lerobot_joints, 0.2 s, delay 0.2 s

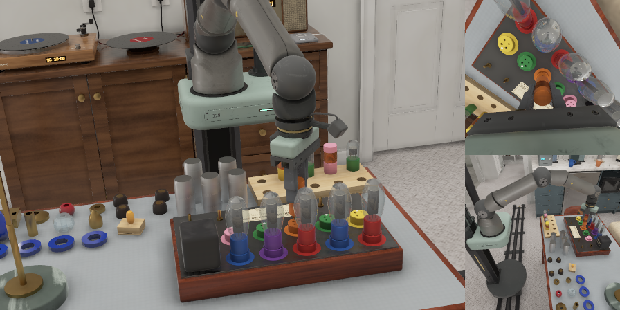R joints 0 58 11 57 -10 66 -40, 721 59 131, 0 0 -100, 77 -64 0, 30. Torso joints 509. Base. Camera 1767 -186 675, -91 11 -39, 15 99 -7
{"j1.pos": 0.0, "j2.pos": 58.0, "j3.pos": 10.6, "j4.pos": 57.2, "j5.pos": -9.8, "j6.pos": 65.7, "j7.pos": -40.3, "grip.pos": 27, "t1.pos": 509.2, "forward.pos": 0.0, "left.pos": 0.0, "turn_left.pos": 0.0}

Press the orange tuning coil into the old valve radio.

{"j1.pos": -0.1, "j2.pos": 59.7, "j3.pos": 10.4, "j4.pos": 57.5, "j5.pos": -9.9, "j6.pos": 63.8, "j7.pos": -40.2, "grip.pos": 0, "t1.pos": 509.2, "forward.pos": 0.0, "left.pos": 0.2, "turn_left.pos": 0.0}
